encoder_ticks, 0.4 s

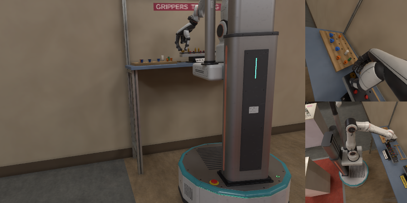R joints -7 -1 122 31 39 -75, 545 163 965, 1 1 -100, 73 69 2, 30, tips 21 41 177, 34 92 178, 9 92 178, -14 57 94, -30 56 85. Torso joints 456. Base. Camera -1203 552 934, 97 -7 -21, -9 -100 -5
1963,2032,3440,2398,2491,1192,30,21,41,177,34,92,178,9,92,178,-14,57,94,-30,56,85,456,0,0,2048

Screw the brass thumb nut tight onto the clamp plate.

1967,2039,3447,2423,2485,1167,30,21,42,177,34,90,178,9,91,178,-14,57,93,-30,56,85,456,0,0,2048
